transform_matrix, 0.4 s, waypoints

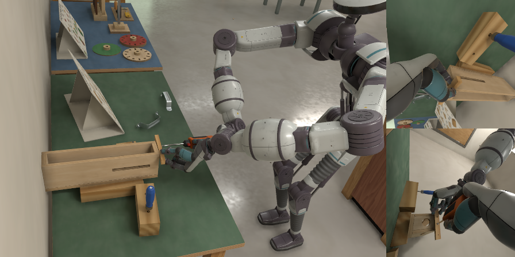R 771 163 968, 100 1 -4, 2 87 49, 36, tips 23 30 153, 31 85 155, 6 87 154. L 909 223 971, 84 -53 -9, 11 0 99, 5, tips 22 -40 153, 24 -76 155, 9 -56 79. Base. Camera 1193 1219 1888, -29 -75 -60, -96 26 13
right matrix: -0.039 0.016 0.999 0.771 0.489 0.872 0.006 0.163 -0.872 0.489 -0.042 0.968; gripper: 0.036; thumb: 0.023 0.030 0.153; index: 0.031 0.085 0.155; middle: 0.006 0.087 0.154
left matrix: 0.527 0.107 0.843 0.909 0.848 0.002 -0.531 0.223 -0.059 0.994 -0.090 0.971; gripper: 0.005; thumb: 0.022 -0.040 0.153; index: 0.024 -0.076 0.155; middle: 0.009 -0.056 0.079
base: 0.000 0.000 0.000

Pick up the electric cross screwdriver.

right matrix: -0.042 0.021 0.999 0.767 0.491 0.871 0.003 0.164 -0.870 0.490 -0.047 0.968; gripper: 0.021; thumb: 0.026 0.067 0.140; index: 0.030 0.059 0.146; middle: 0.007 0.074 0.150
left matrix: 0.534 0.101 0.839 0.909 0.843 0.014 -0.538 0.224 -0.065 0.995 -0.078 0.971; gripper: 0.000; thumb: 0.026 -0.061 0.146; index: 0.027 -0.056 0.148
